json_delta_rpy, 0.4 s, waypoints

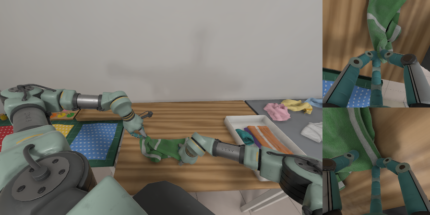R 432 163 797, 12 23 -96, -50 -83 -26, 28, tips 0 -46 147, 9 4 146, -9 4 146. L 349 379 924, 21 -18 -96, -13 -98 15, 2, tips 0 17 147, 5 0 148, -4 -2 149. Base. Head 37 39. Camera 93 56 1440, 62 47 -63, 61 -80 0

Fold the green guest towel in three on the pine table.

{"right": {"position": {"x": -2.7, "y": -5.7, "z": -1.5}, "rotation": {"roll": -0.1, "pitch": 0.1, "yaw": -0.1}, "grip": 0.21, "thumb": {"thumb_x": 0.0, "thumb_y": -0.3, "thumb_z": 0.0}, "index": {"index_x": 1.0, "index_y": 2.7, "index_z": 1.0}, "middle": {"middle_x": -0.8, "middle_y": 1.9, "middle_z": 0.9}}, "left": {"position": {"x": 0.1, "y": 0.0, "z": 0.0}, "grip": 0.13, "thumb": {"thumb_x": 0.0, "thumb_y": -18.2, "thumb_z": -9.2}, "index": {"index_x": -27.3, "index_y": 13.0, "index_z": -20.9}, "middle": {"middle_x": 26.8, "middle_y": 14.9, "middle_z": -21.3}}, "head": {"pan": -0.1, "tilt": 0.0}}
